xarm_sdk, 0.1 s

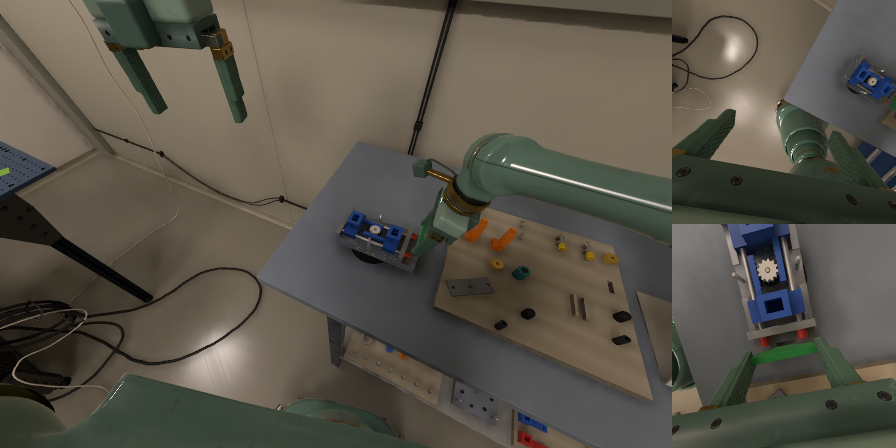R 488 -109 99, 6 23 -97, 97 -25 0, 71. L 444 259 358, 0 0 -100, 0 -100 0, 110. Base. Camera 162 14 514, 61 12 -78, 19 -98 0
right.set_servo_cartesian([487.6, -108.6, 99.2, -179.8, -13.7, 75.4])
right.set_gripper_position(546)
left.set_servo_cartesian([443.8, 258.6, 357.9, -180.0, -0.1, 0.0])
left.set_gripper_position(850)
base.move(0.0, 0.0, 0.0)

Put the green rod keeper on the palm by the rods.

right.set_servo_cartesian([486.9, -108.8, 94.9, -180.1, -13.8, 75.1])
right.set_gripper_position(470)
left.set_servo_cartesian([443.8, 258.7, 357.8, -180.0, -0.1, 0.0])
